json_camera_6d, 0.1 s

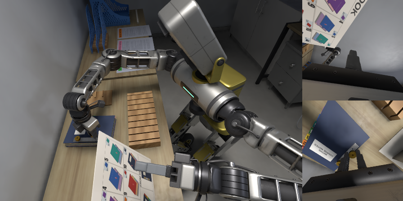R -256 145 756, 4 67 74, 82 40 -41, 22. L -26 158 415, -98 -12 15, -11 -30 -95, 0. Base. Camera 728, -5 -68 -74
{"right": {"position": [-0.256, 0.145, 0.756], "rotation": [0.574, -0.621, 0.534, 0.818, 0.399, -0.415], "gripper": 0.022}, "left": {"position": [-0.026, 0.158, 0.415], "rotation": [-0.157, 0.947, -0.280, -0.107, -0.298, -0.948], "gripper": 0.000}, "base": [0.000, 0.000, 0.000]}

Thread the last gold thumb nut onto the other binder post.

{"right": {"position": [-0.255, 0.145, 0.756], "rotation": [0.575, -0.620, 0.534, 0.817, 0.400, -0.415], "gripper": 0.000}, "left": {"position": [-0.025, 0.158, 0.415], "rotation": [-0.158, 0.947, -0.280, -0.107, -0.298, -0.948], "gripper": 0.000}, "base": [0.000, 0.000, 0.000]}
